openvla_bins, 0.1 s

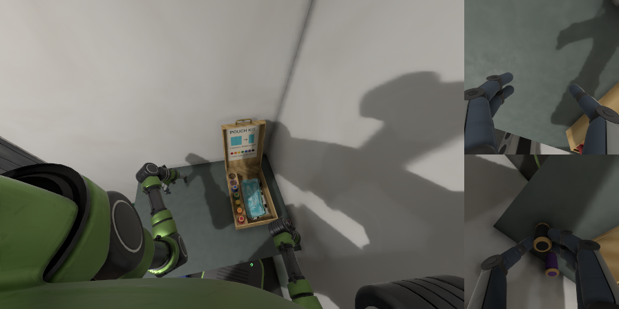R 298 450 869, 14 47 87, -88 -35 32, 20, tips 0 -20 145, 12 18 147, -12 18 147. L -315 180 912, 0 58 82, 82 -46 33, 89, tips 0 53 146, 12 -53 147, -12 -52 147. Base. Camera 1016, 0 -58 -82

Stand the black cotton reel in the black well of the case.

128 126 125 128 127 127 12 128 128 128 128 128 128 128 128 128 128 128 128 128 128 128 181 128 128 128 128 128 128 128 128 128 128 128 128
